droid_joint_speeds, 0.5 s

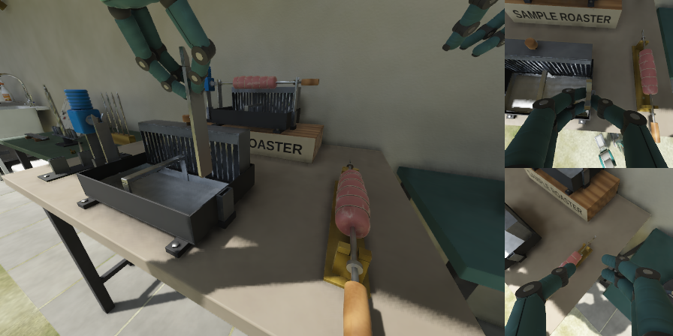R joints 61 83 -20 110 86 -82 112, 519 -325 1124, 54 18 -82, 32 -95 0, 37, tips 0 -28 145, 12 27 147, -12 26 146. L joints 87 59 -53 126 -111 86 -30, 470 84 1063, 52 -22 -83, -41 -91 -2, 0, tips 0 8 144, 12 -8 145, -12 -8 145. Torso joints 471. Base. Head 0 24. Camera 200 0 1056, 91 0 -41, 0 -100 0

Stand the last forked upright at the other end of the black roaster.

[0.00, 0.00, 0.00, 0.00, 0.00, 0.00, 0.00, 0.71, 0.000, 0.000, 0.000, 0.000, 0.000, 0.000, 0.000, 0.000, 0.000, -0.03, -0.24, -0.17, -0.15, -0.26, -0.03, 0.04, 1.00, 0.000, 0.000, 0.000, 0.000, 0.000, 0.000, 0.000, 0.000, 0.000, 0.000, 0.000, 0.000, 0.000, 0.00, 0.00]
